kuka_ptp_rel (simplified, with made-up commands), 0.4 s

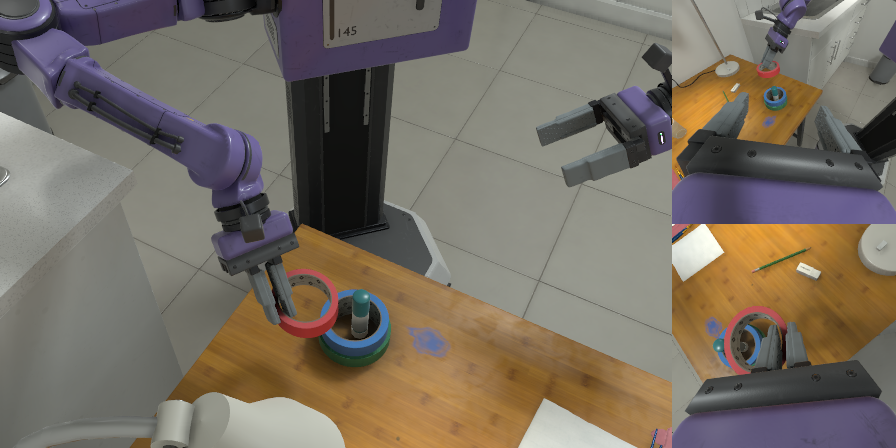R joints 115 76 56 125 45 56 32, 537 -272 139, 63 14 -77, 23 -97 1, 13. L joints 141 39 24 98 46 -74 75, 500 113 287, -11 -92 -38, -94 21 -25, 94. Torso joints 676. Camera 1023 -336 887, -62 18 -76, 28 96 0

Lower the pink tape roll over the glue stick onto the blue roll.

R: PTP_REL {A1 -1.80, A2 -7.38, A3 1.96, A4 -0.16, A5 0.26, A6 -0.72, A7 2.96}
R: GRIP(0.0)
L: PTP_REL {A1 0.08, A2 0.01, A3 -0.01, A4 0.08, A5 -0.02, A6 0.06, A7 -0.01}
